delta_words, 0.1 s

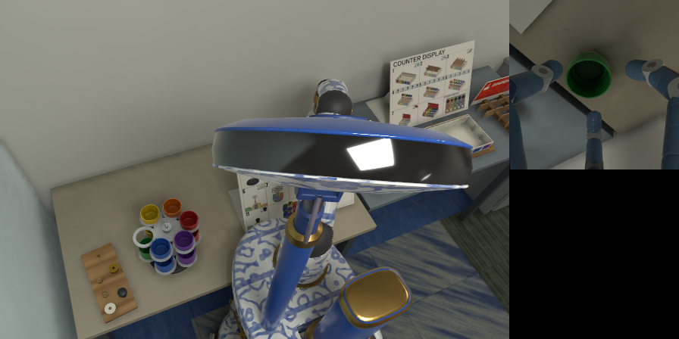R 315 1228 1023, 0 100 -1, -67 1 74, 70, tips 0 -43 147, 37 21 147, -37 22 147. Base. Camera 1298, 6 82 57, 100 -7 0

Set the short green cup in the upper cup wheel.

R right 6 down 3 away 3 tipaway 0 open 1t500500500i500500500m500500500
